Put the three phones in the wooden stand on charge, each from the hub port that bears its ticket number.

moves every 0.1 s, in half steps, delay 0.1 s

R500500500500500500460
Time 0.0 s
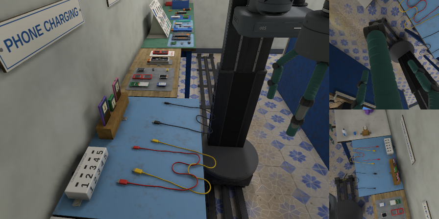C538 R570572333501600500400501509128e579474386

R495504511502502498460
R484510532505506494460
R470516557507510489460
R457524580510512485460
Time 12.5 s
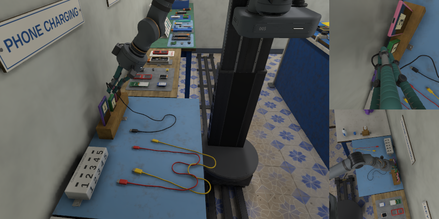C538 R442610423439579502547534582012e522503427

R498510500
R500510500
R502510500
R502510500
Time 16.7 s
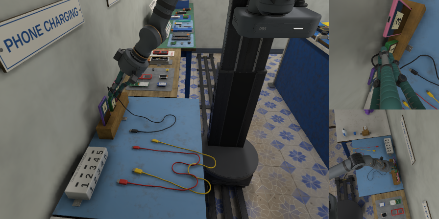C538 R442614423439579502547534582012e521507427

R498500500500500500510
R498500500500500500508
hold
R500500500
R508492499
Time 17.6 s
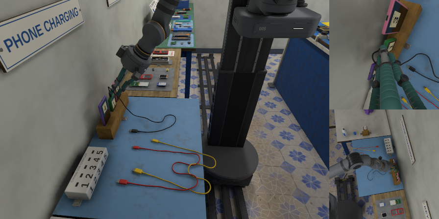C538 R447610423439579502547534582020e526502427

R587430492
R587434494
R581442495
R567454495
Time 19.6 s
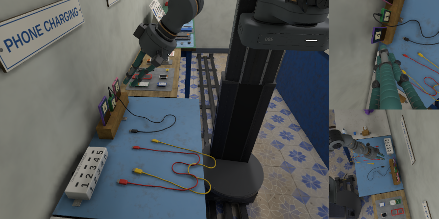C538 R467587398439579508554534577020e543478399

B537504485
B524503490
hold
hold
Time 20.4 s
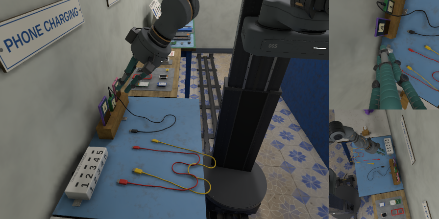C538 R463586390440579511557534575020e539478384

R500500500
hold
hold
hold
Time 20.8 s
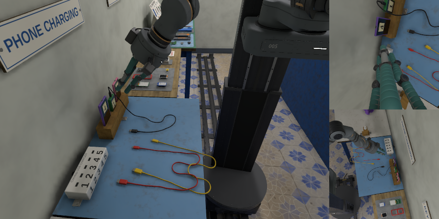C538 R463587390440579511557534575020e539478384

R506508485506490499510
R511516469517476496500
R515526451525462495500
R517534439533454494500
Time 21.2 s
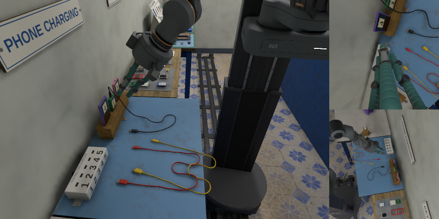C538 R465589385440579510548526584029e539478382

R519540434539446494500
R522540432541442496500
R521540434541442496500
R521540436543442497500
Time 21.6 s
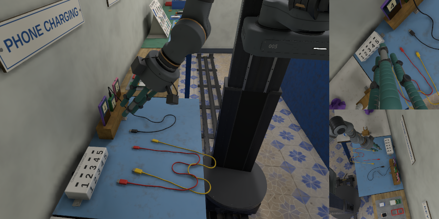C538 R469597371439579508510498599030e536483373

R517542439547442497500
R515540441548442499500
R514540443548442501500
R516540445550442502500
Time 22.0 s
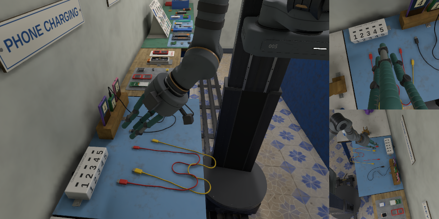C538 R473606358436577508468464587030e534491361

R514540449552442502500
R511540453554442504500
R511540457556444504500
R510540461558444504500
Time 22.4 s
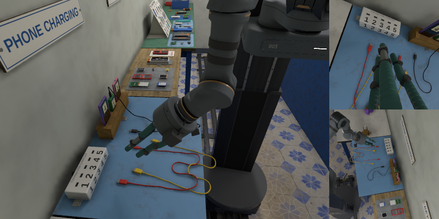C538 R476615347431572509439435545030e535502348

R508540467560446507500
R505538470559448509500
R505538472561448509500
R505538476561450509500
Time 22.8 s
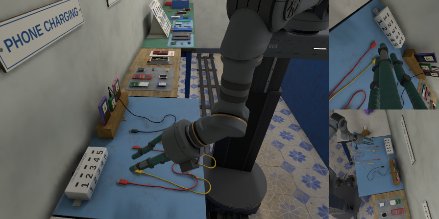C538 R478624340423563510436424486030e538516338

R502538482561456509500
R500536486559462509500
R499532490556468506500
R499526494548476505500
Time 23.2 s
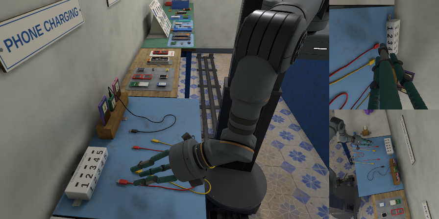C538 R478632337416553511453439436030e542532333

R498520498534486502500
R498512498522492500500
R500506500512496499500
hold
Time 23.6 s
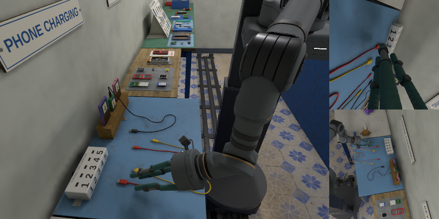C538 R478636336414548515461456419030e545540332

R500500500
hold
R498500500
R489504505
R477508511
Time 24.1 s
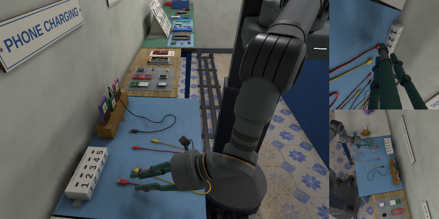C538 R477636336414549515461457419030e545541332

R464514518
R457520521500498500500
R460526520
R466526514
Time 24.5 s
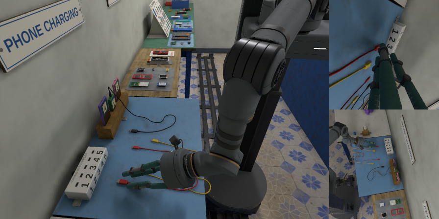C538 R469639340414549515461457418030e540544336

R479522508
R490516503
R496512500
R500508502
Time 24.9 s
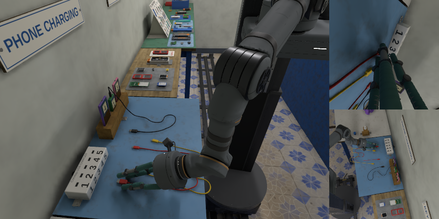C538 R465643341414548515462457418030e537550340

R500510502
hold
R498510502498500498490
R498510502498500498490
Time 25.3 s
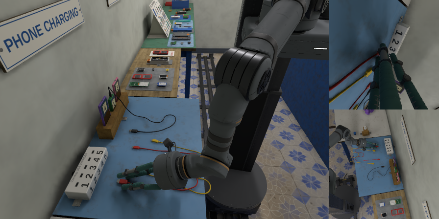C538 R465643342413548514462456418029e537550340

R498510502500500498490
R498506498500500500477
hold
hold
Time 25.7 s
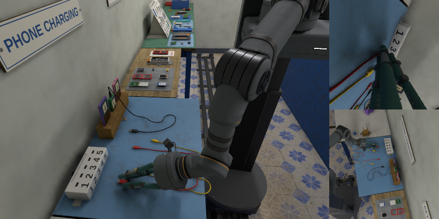C538 R465644342413548514462456418020e537550340

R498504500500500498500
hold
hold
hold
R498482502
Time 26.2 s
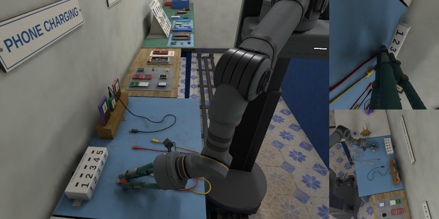C538 R465644342413548514462456418019e537550340

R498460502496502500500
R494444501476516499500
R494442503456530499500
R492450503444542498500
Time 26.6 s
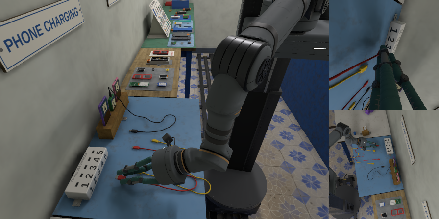C538 R465637342414550514458450424020e534541339

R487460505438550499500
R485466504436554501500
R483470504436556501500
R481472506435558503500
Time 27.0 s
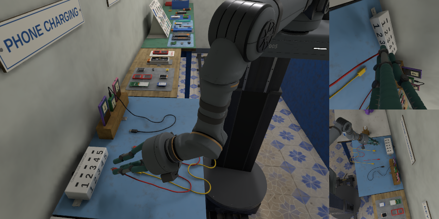C538 R462627343422559520438424479019e531525340

R479476508437558503500
R477482510439556503500
R475484511441556504500
R475486511443554504500
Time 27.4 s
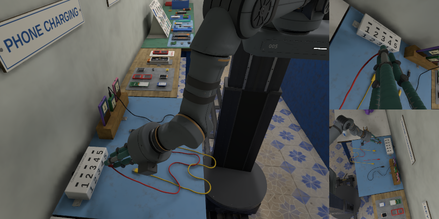C538 R458622344429567523442426535019e529519343

R474490513443552504500e490482533
R475492511443552504500
R475492511445552502500
R471494511450550500500
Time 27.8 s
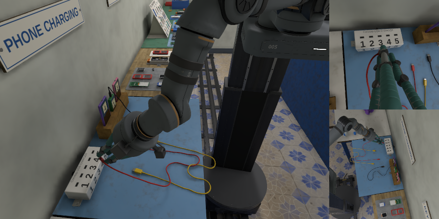C538 R453620346436574520469452582019e526515349

R469498511450548498500
R471500511450548496500
R469500511452548497500
R467506508454550495500
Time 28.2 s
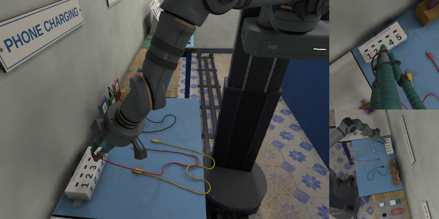C538 R446619348443581513504487599019e520512356

R465510506456550493500
R465520506460548494500
R467528506468542494500
R475534503480526496500
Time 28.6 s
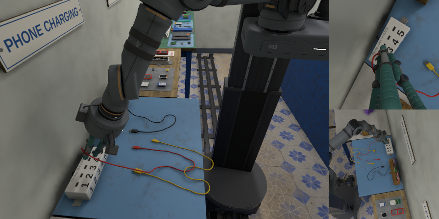C538 R439622350451587506541517590019e510512362

R486534500492510497500
R494520499498502500500
hold
R502500500
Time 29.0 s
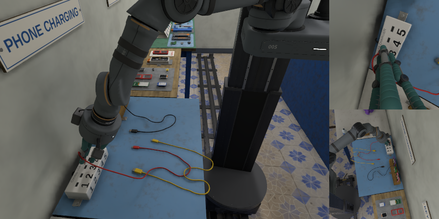C538 R435628350453588504553523582019e505518365

R502500500500500500500
hold
R500502498
R498506496498500502500
